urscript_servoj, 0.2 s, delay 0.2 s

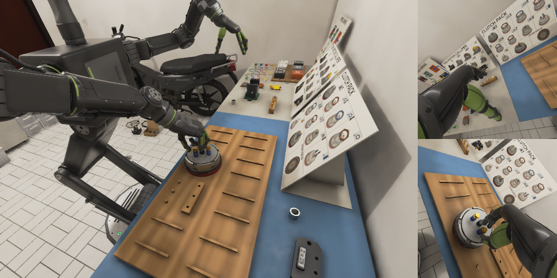R joints 118 42 -130 127 -128 43 -104, 435 -108 106, 2 0 -100, 88 47 2, 22, tips 15 28 124, 24 65 125, 6 65 125, -10 40 66, -21 39 59. L joints 91 58 -56 105 73 -97 40, 495 292 317, 0 0 -100, -100 0 0, 96, tips 15 12 123, 21 -106 124, 4 -106 125, -13 -107 122, -28 -104 102. Torso joints 376. Base. Camera 624 -566 505, -23 77 -60, 97 24 -7
servoj([2.0528, 0.7267, -2.2680, 2.2140, -2.2318, 0.7579, -1.8144]) # right
rq_move(196) # right
set_thumb([0.015, 0.028, 0.124]) # right
set_index([0.024, 0.065, 0.125]) # right
set_middle([0.006, 0.065, 0.125]) # right
set_ring([-0.010, 0.040, 0.066]) # right
set_little([-0.021, 0.039, 0.059]) # right
servoj([1.5914, 1.0206, -0.9758, 1.8403, 1.2806, -1.6927, 0.7064]) # left
rq_move(0) # left
set_thumb([0.015, 0.012, 0.123]) # left
set_index([0.021, -0.106, 0.124]) # left
set_middle([0.004, -0.106, 0.125]) # left
set_ring([-0.013, -0.107, 0.122]) # left
set_little([-0.028, -0.104, 0.102]) # left
set_torso([0.376])
set_base([0.000, 0.000, 0.0000])

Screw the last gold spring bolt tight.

servoj([2.0515, 0.7271, -2.2685, 2.2132, -2.2328, 0.7577, -1.8142]) # right
rq_move(221) # right
set_thumb([0.015, 0.033, 0.124]) # right
set_index([0.024, 0.061, 0.125]) # right
set_middle([0.006, 0.061, 0.125]) # right
set_little([-0.021, 0.039, 0.060]) # right
set_base([0.000, 0.000, 0.0002])
